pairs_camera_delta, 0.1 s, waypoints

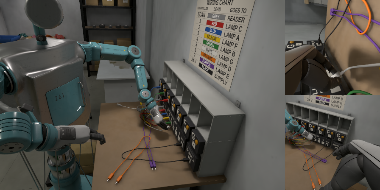R -192 151 561, -9 52 85, 97 -15 19, 96, tips 15 -12 123, 21 106 124, 4 106 125. L 137 187 1029, 63 64 44, -15 -46 88, 1, tips 16 -36 124, 16 -57 124, 7 -45 62. Base. Camera 692, 3 -89 -46

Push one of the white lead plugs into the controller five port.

R: position x=+0 y=+0 z=-1 rotation rx=-0.4 ry=+0.6 rz=+0.4 thumb thumb_x=+0 thumb_y=+0 thumb_z=+0 | L: position x=-17 y=+22 z=-9 rotation rx=+0.0 ry=+0.2 rz=+0.0 grip=-1 thumb thumb_x=+0 thumb_y=-4 thumb_z=-1 index index_x=+1 index_y=+4 index_z=-1 middle middle_x=+0 middle_y=+1 middle_z=+2 | base forward=+0 left=+0 turn_left=+0.0
